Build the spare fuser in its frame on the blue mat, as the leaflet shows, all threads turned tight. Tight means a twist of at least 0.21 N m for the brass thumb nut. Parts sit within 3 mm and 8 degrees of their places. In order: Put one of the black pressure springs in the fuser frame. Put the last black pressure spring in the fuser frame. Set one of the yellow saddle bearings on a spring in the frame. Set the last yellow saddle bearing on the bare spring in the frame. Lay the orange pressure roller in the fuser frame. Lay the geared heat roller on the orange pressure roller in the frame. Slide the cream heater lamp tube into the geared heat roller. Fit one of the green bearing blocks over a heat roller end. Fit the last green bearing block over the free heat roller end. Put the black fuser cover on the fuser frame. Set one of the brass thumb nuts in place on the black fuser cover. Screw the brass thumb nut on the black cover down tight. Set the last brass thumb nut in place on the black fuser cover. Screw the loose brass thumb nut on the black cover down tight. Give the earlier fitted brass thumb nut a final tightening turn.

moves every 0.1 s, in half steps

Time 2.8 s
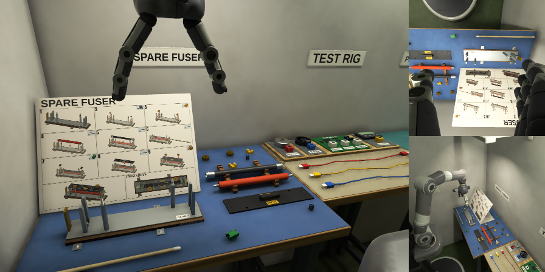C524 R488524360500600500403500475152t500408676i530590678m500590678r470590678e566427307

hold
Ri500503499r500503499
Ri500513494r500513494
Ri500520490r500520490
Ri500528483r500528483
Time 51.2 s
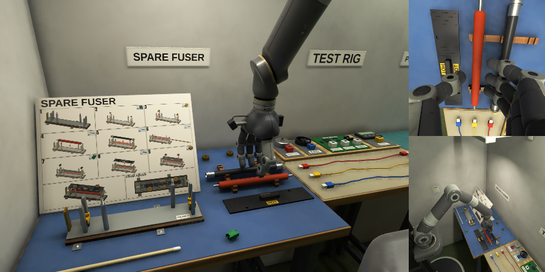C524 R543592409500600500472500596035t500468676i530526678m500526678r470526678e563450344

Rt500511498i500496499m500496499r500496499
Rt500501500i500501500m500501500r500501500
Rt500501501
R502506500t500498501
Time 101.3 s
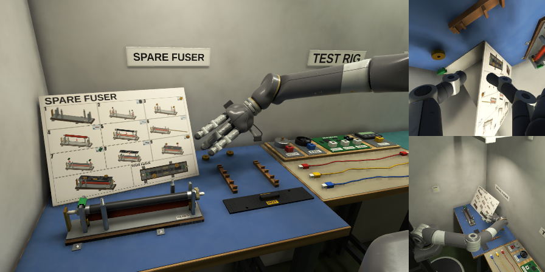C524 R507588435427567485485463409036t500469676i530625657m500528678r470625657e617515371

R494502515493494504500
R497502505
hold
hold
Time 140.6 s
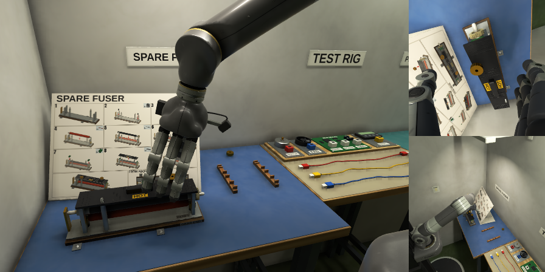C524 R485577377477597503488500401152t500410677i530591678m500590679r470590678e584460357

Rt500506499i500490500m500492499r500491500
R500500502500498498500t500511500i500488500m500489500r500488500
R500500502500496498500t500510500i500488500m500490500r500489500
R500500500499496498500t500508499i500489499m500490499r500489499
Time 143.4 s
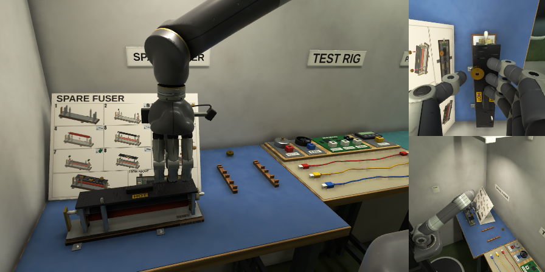C524 R484579377499600500521500402032t500470675i530525678m500525677r470525678e570464358

R502522500t500510501i500496501m500496501r500496501
Rt500504500i500496500m500501500r500496500
Rt500500499i500500499m500497499r500500499
Rt500502498i500498499m500494498r500498499
Rt500505498i500498499m500493498r500498499
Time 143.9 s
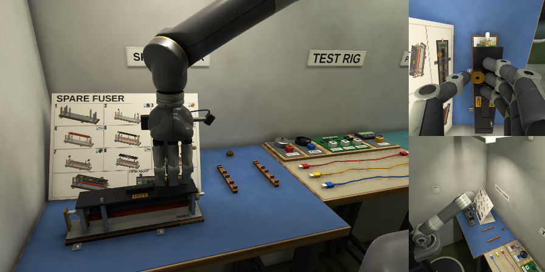C524 R484582377500600500523500403024t500476675i530519677m500524678r470519677e569465359

R500500500500530500500t500506498e482480483
R502502499500576500500i500498499m500493498r500498499e451448449
R500500498500602500500r500498500e440440435
R500498500500606500500
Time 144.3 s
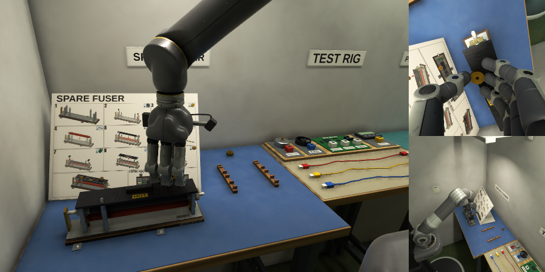C524 R485582377500600500475500403023t500477675i530517677m500523678r470517677e561456350

R502498500500604500500i500499500
R502498500500602500500
R500500498500604500500
R500500498500606500500
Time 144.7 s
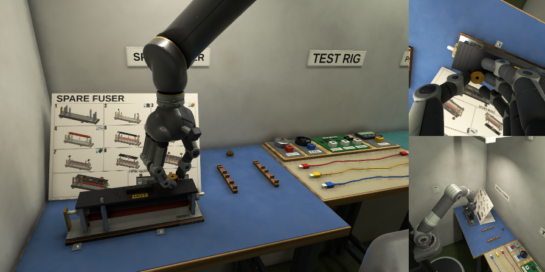C524 R485582378500600500413500451023t500477675i530516677m500523678r470516677e556453345

R500498498500606500500
R500500498500608500500
R500500498500608500500
R498498500500606500500
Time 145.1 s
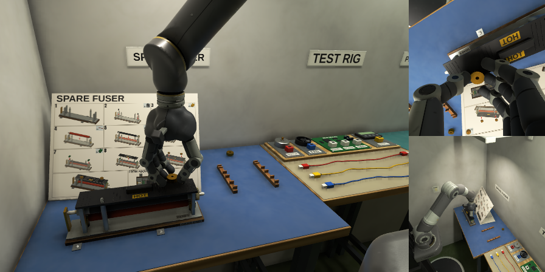C524 R485582377500600500405500531023t500477675i530516677m500523678r470516677e551450339

R498500500500608500500
R498500500500608500500t500506498
R498498500500606500500
R498500500500608500500
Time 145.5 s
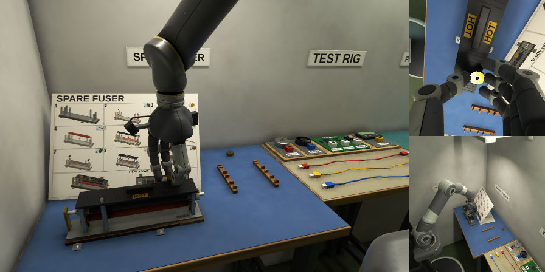C524 R485582377501600500459501591023t500476675i530516677m500523678r470516677e545448333

R498500500502612500500
R498498501502614500500
R498500501500612500500
R498500501500612500500
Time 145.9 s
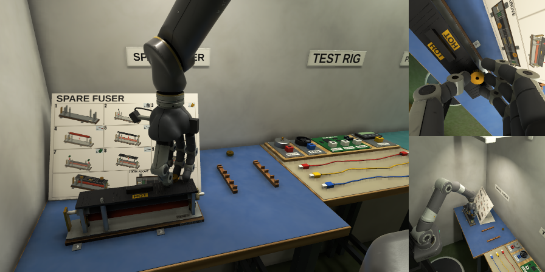C524 R485582377500600500543500590023t500477675i530516677m500523678r470516677e539448327

R498500501500612500500
R498500501500612500500
R499500504500614500500
R499500504502614500500e476504473
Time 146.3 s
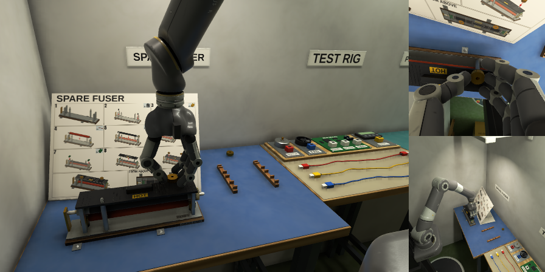C524 R485582377500600499597500525023t500477675i530516677m500523678r470516677e533448321

R500500502502612500500
R501500502500612500500
R501500502498610500500t500504499
R500498502500574500500t500502500m500497499
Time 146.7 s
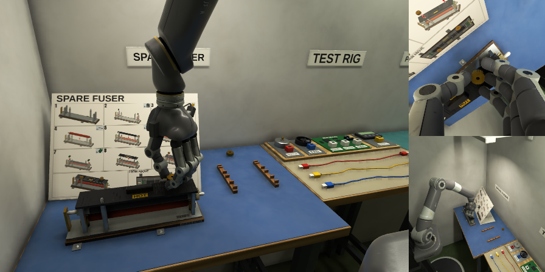C524 R484582377500600500582500442023t500477675i530516677m500524678r470516677e527450315

R500496500500524500500t500499500m500501500
R500496500500464500500t500498500i500502500m500502500r500502500
R500496500500414498500t500497500i500504500m500503500r500504500
R502494500500392498500t500495500i500505500m500504500r500505500
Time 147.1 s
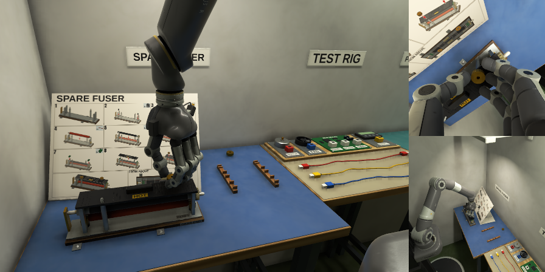C524 R484582378500600500592500460028t500476675i530518677m500527679r470517677e528449316

R500492498500386500500i500508501r500509501
R500494498500386502500i500507501m500500499
R500498498500388500500t500498500i500506501
R502500500500388500500r500503501
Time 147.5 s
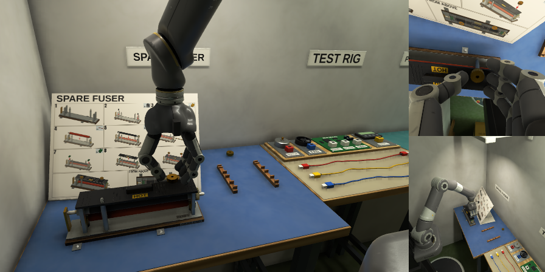C524 R485581377500600500589500545033t500472675i530525677m500528678r470526678e535447321

R500500500500388500500r500502500
R502500500500388500500e533500533
R502500499500388500500
R502500500498388500500t500499500
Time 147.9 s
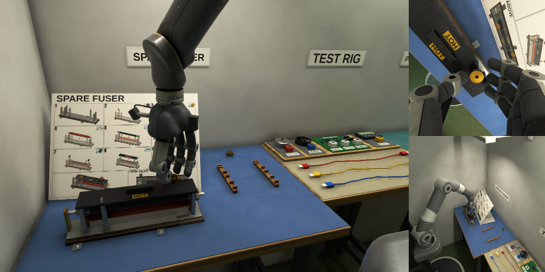C524 R485581377500600501524499597033t500471675i530527678m500528678r470527678e542447328

R500500500498386500500
R500500500500390500500
R502500500500392500500
R502500500500392500500
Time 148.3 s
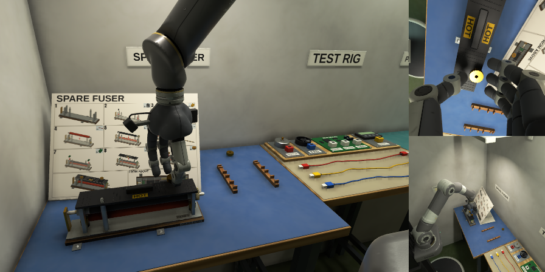C524 R485581377500600500441500581034t500470675i530527678m500528678r470527678e547448334

R502500500500394500500
R502500500498394500500
R500500500498392500500
R500500502500392500500
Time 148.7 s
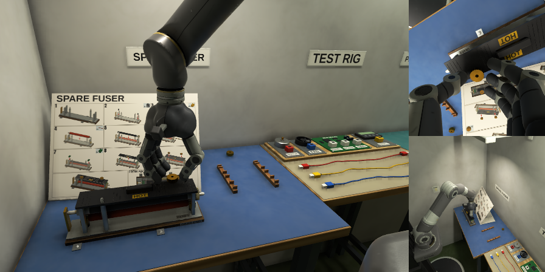C524 R485581377500600500402500522034t500470675i530527678m500528678r470527678e552450339

R500500500500394500500
R500500500500394500500
R500500502500396500500
R500500500500398500500
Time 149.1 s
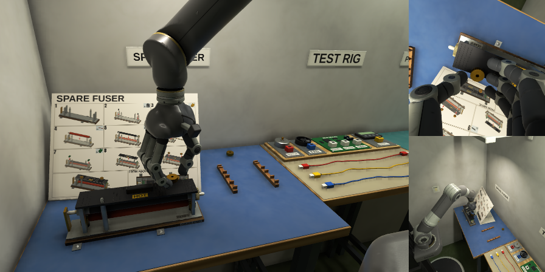C524 R485581378500600500424500435034t500470675i530527678m500528678r470527678e557452344

R500504500500398500500
R500506500500398500500t500503500i500497500m500496500r500496500e528526536
R500508500500396500500t500507500i500494500m500494500r500494500e533532541
R500508502500400500500t500502500i500499500m500499500r500499500e523526531
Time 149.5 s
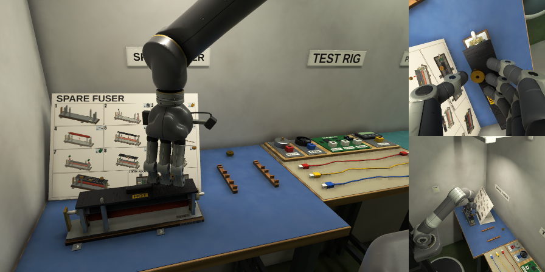C524 R485582378500600500493500400029t500473675i530525678m500525678r470525678e563457351

R498504500500434500500t500504500i500496500r500496500e511516515
R500502500500476500500t500504500i500496500r500495500
Rr500495500
Rt500504500i500496500r500496500
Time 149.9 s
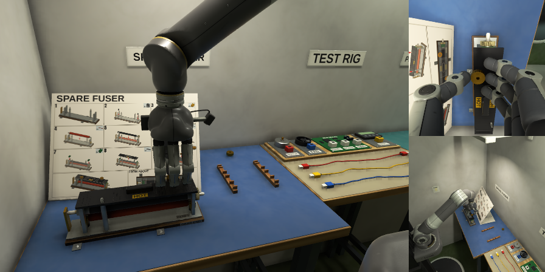C524 R485582378500600500523500403026t500477676i530520678m500526678r470520678e564460353

R500500500500504500500t500501500i500501500m500499500r500501500
R500500498500536500500t500504498i500500499m500497499r500500499e476476473
R500500498500578500500t500506498i500499499m500496499r500498499e458462454
R499498498500598500500r500498499
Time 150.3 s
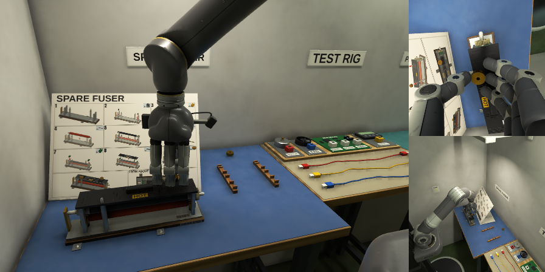C524 R485583378500600500494500400024t500478675i530519677m500525678r470519677e559455349

R500498500500602500500t500506498i500498500m500496500r500498500
R504498499500604500500r500498500
R503498497500606500500t500506498i500498500
R501500496500608500500t500506498m500495499
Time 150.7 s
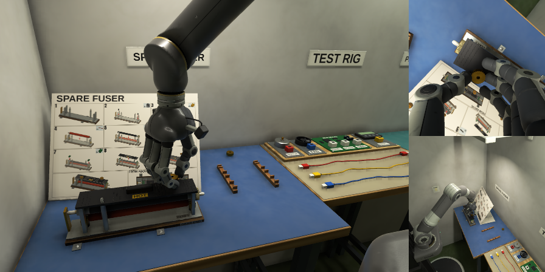C524 R485582378500600500424500435023t500478675i530517677m500525678r470516677e555452343

R499500498500608500500r500499500
R499498496500608500500i500499500m500495499
R497498497500608500500
R497500497500608500500t500507498
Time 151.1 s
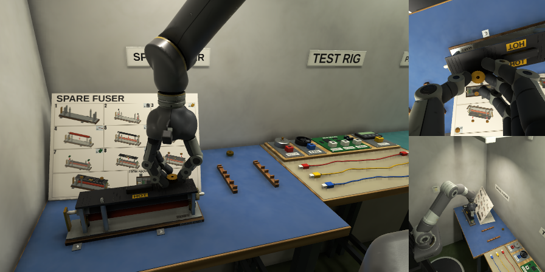C524 R485582378500600500401500513023t500478675i530516677m500525678r470516677e549449338

R497500497500608500500
R497500497500606500500
R496500499500608500500
R494500499500612500500
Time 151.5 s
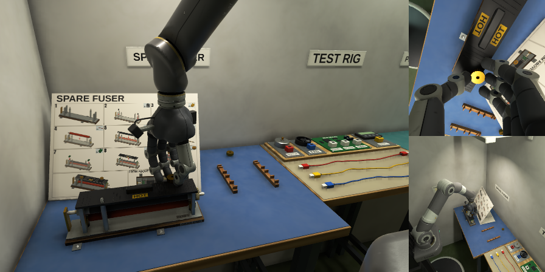C524 R485582377500600500443500582023t500478676i530516677m500524678r470516677e544448332

R494500500500612500500
R496500501500612500500
R497500503502612500500
R497500503502614500500
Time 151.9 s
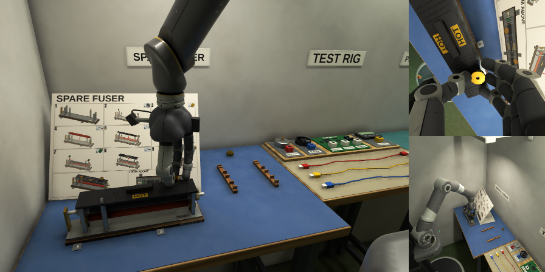C524 R485583377500600500527500596023t500478676i530516677m500524678r470516677e538448325

R497500503500614500500
R499500504500612500500m500495498
R499500504500612500500
R501500504500612500500
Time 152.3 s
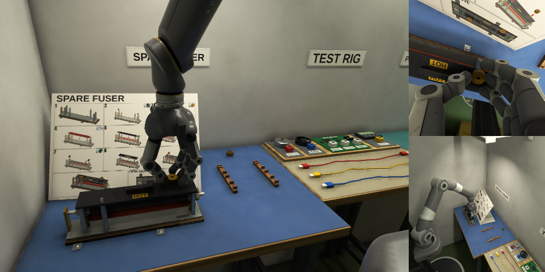C524 R484582377500600500586500551023t500479676i530516677m500525678r470516677e531448319

R501500504500612498500i500499500m500494498r500499500
R501500504500612498500
R503500503500614500500
R503500503500606500500t500505499m500495499e475510475
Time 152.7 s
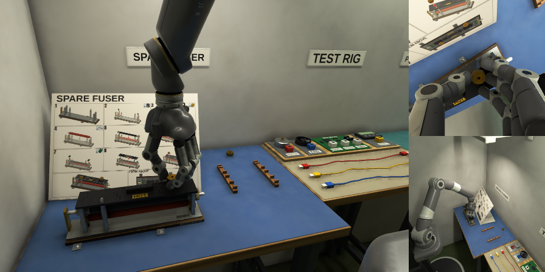C524 R484583377500600500590500457023t500479675i530515677m500525678r470515677e524451312

R503498503500564498500t500502500m500498500
R502496500500514498500t500499500i500501500m500501500r500501500
R502496499500454500500t500498500i500503500m500502500r500503500
R502494499500408500500t500497499i500505500m500503499r500505500
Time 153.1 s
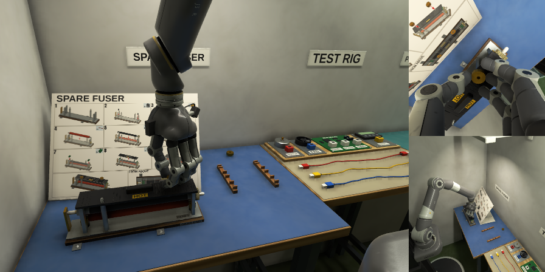C524 R484582378500600500584500445026t500477676i530516677m500527678r470516677e524451311

R500492498500388500500t500496499i500505500m500504499r500505500
R500494498500386500500t500494500i500508501m500503500r500509501
R500496500500388500500i500507501m500500501r500508501
R500498500500388500500i500506501m500498501
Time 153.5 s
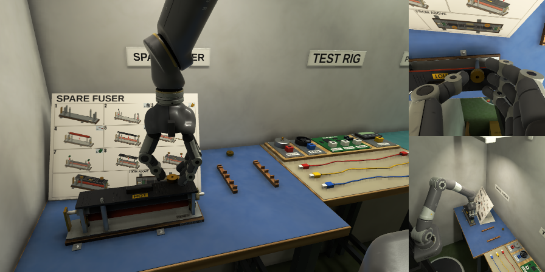C524 R485581377500600500598500518034t500473676i530523677m500530678r470523677e531448317

R500500498500388500500m500498500
R500500498500386500500r500502500
R502498500500386500500
R502500500498388500500
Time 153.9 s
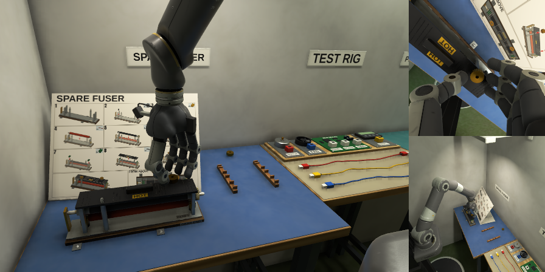C524 R485581377500600501539499592034t500471676i530527678m500528678r470527678e537447323

R502500500498388500500
R502500500500388500500
R502500500500388500500
R500500498498388500500
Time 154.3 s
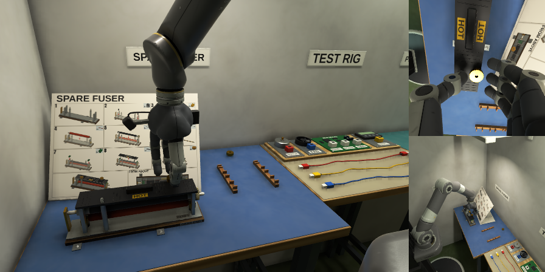C524 R485581377500600501455500589034t500471676i530527678m500528678r470528678e543447329

R500500500498390500500
R501500502500392500500
R502500500500394500500
R500500500500394500500
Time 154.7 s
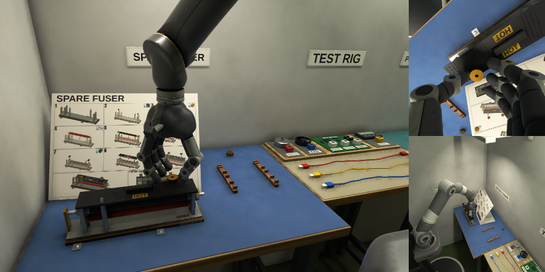C524 R485581377500600500403500526034t500471676i530527678m500528678r470528678e548448335

R500500500500394500500
R500500500500394500500
R500500502500392500500
R500500502498392500500
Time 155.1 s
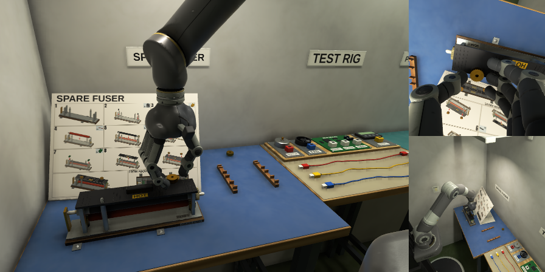C524 R485581378500600500416500446034t500471676i530527678m500528678r470528678e553450341

R500502500498394500500
R500504500500392500500
R500506500502394500500t500505500i500495500m500494500r500492500e522520528
R500508500500396500500r500490500
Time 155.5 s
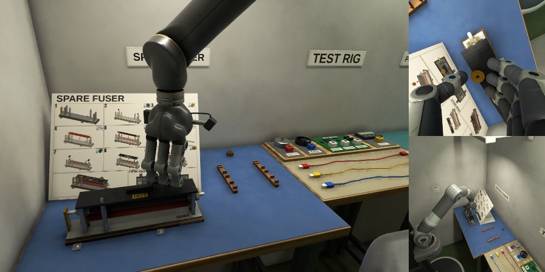C524 R485581378500600500473500404034t500471676i530527678m500528678r470527678e558454347

R500508500500414500500t500505500i500495500m500494500r500495500e522522528
R498502501500454500500t500505500i500495500m500499500r500495500
Rt500505500i500495500
R500500500t500501500i500500499m500497499r500499500
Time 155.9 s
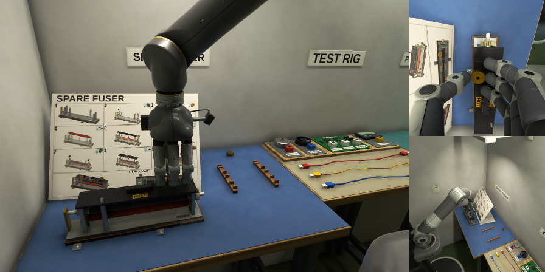C524 R485582378500600500524500403025t500477676i530520678m500525679r470518678e561457350

Rt500503498i500500499m500494498r500499499
R502500500500518500500t500505497i500499499m500492498r500498499e491490487
R502500500500558500500t500506497m500493498e478482474
R500500500500590500500t500506498m500492498
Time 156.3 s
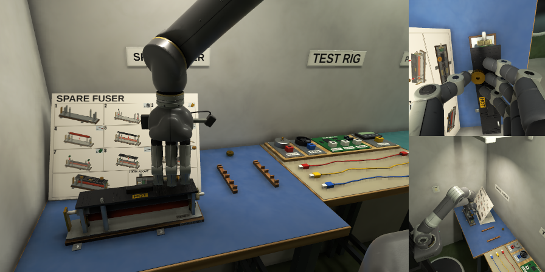C524 R485582378500600500512500401024t500477675i530519677m500525679r470517677e559455348

R500500500500602500500
R502500500500602500500
R500500498500604500500
R500498498500608500500
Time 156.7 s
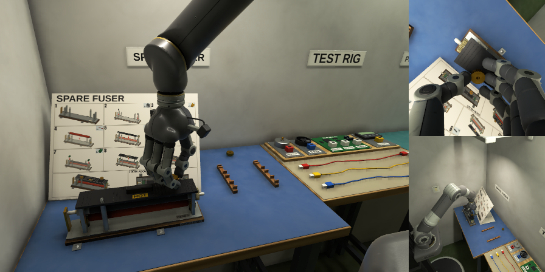C524 R485583378500600500431500428023t500478675i530518677m500524679r470516677e554452343

R500500498500608500500
R500500498500606500500
R499500498500606500500
R499500498500608500500
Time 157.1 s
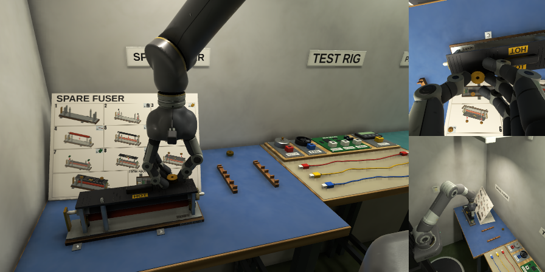C524 R485583377500600500400500502023t500477675i530518677m500524679r470516677e549450337

R498500500500608500500
R498500500500608500500
R498500500500608500500
R498500500500610500500
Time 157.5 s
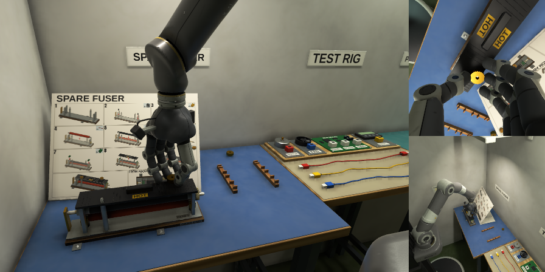C524 R485583377500600500435500576023t500477675i530518677m500523678r470516677e544448331

R496500499500612500500
R496500501500614500500
R498500501500614500500
R498500501500612500500
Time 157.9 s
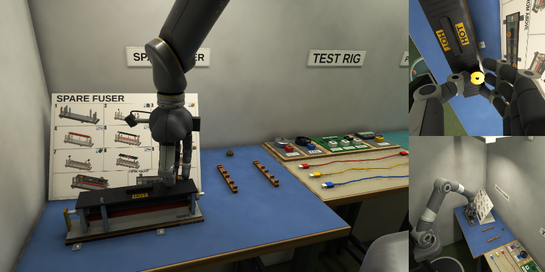C524 R485583377500600500517500599024t500477675i530518677m500524679r470516677e537448325

R498500501500612500500
R497500503500612500500
R499500504500612498500
R502500500500612498500
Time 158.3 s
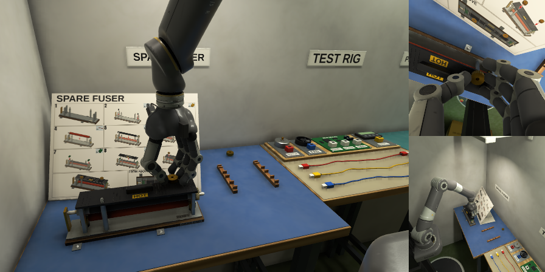C524 R484583377500600500586500551023t500477675i530518677m500524679r470516677e531449319

R500500500500614500500
R500500500500614500500
R500500500500612500500
R500500500500612500500
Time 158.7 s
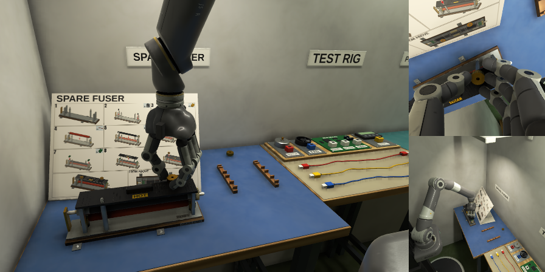C524 R484583378500600500594500467023t500478675i530518677m500524679r470516677e524451312

R500500500500586500500t500503499m500496499
R500498500500540500500t500499500m500499500
R500496500500484500500t500498500i500502500m500501500r500502500
R500494498500428500500t500497500i500503500m500502500r500503500
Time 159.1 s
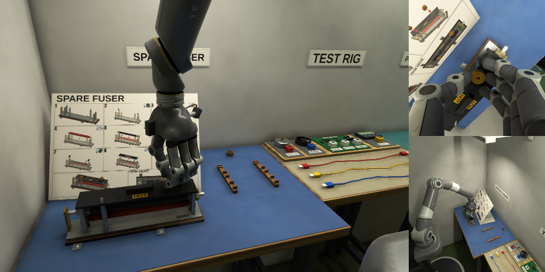C524 R484582378500600500579500439025t500477675i530518677m500525679r470516677e521452309

R500494500500396500500t500496500i500505500m500504499r500505500
R502494500500388500500t500495500i500506500m500504499r500508500
R500494500500386500500i500505501m500501500r500508501
R500496498500386500500i500504501m500499500
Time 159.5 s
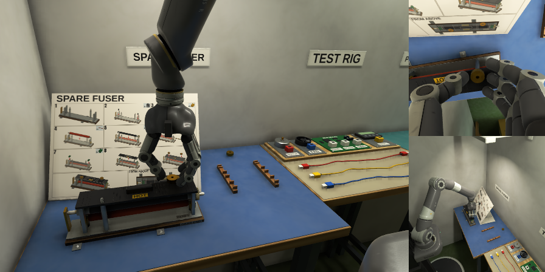C524 R484581377500600500598500518033t500472675i530524677m500529678r470524677e528449315

R500498500500388500500t500498501
R502500499500388500500
R502500499500388500500i500501500r500501500
R500500500500386500500
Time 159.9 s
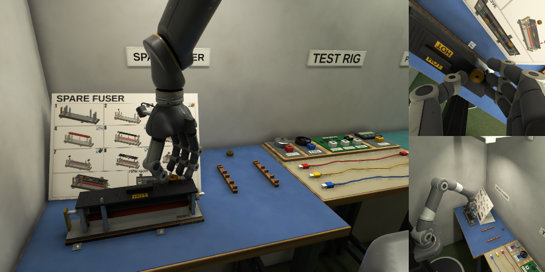C524 R485581377500600500550499587034t500470676i530526678m500528678r470527678e535447321

R500500500500388500500
R502500500498388500500
R502500500498386500500
R502500500500388502500
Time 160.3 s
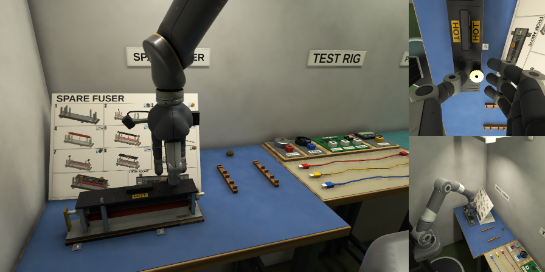C524 R485581377501600500465500594034t500470676i530527678m500528678r470527678e540447327

R502500500500390500500
R502498500500390500500
R500500500500392500500
R502500500500394500500
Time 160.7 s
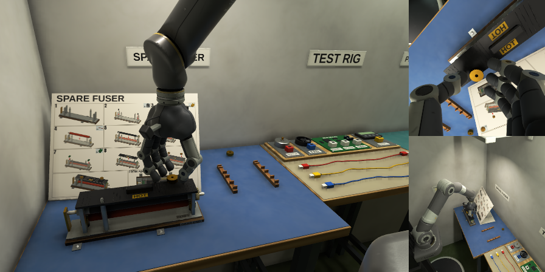C524 R485581377500600500406500535034t500470676i530527678m500528678r470527678e546448333

R502500500500394500500
R500500500500392500500
R500502500500392500500
R500500502500394500500
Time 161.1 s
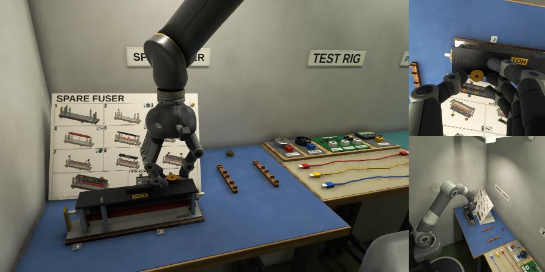C524 R485581377500600500411500455034t500470676i530527678m500528678r470527678e552449339

R500500502500394498500
R500504500500392498500
R498506500500394500500t500505499i500497500m500495499r500496500
R500506500500396500500t500506500i500491500m500494500r500495500
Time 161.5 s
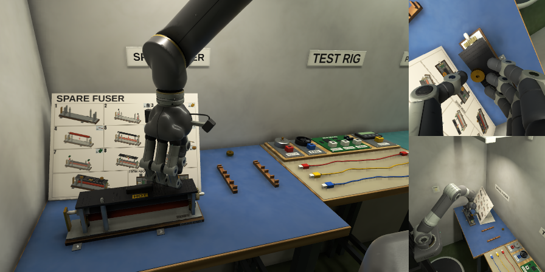C524 R485582378500600500473500404033t500471676i530527678m500527678r470527678e556453344

R500506500500400500500i500496500r500495500
R500506500500432500500t500505500i500496500m500501500r500495500
R501504502500474500500t500505500i500496500m500500499r500495500
Rt500501499i500500501m500497499r500500499
